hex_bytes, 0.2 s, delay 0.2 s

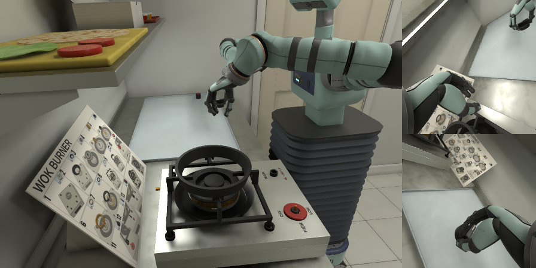R 66 392 1027, 1 100 0, -91 1 -42, 29, tips 13 18 104, 20 59 106, 6 60 105. L 45 281 666, 0 100 0, 87 0 -49, 22, tips 13 -22 104, 20 -56 105, 5 -56 105. Base. Camera 537, -2 47 88, 100 4 0

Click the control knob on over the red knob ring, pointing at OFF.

AB881F7AA8087FE8B2D19800800800800800800800800800800800800800800800BC9800800800800800800800800800800800800
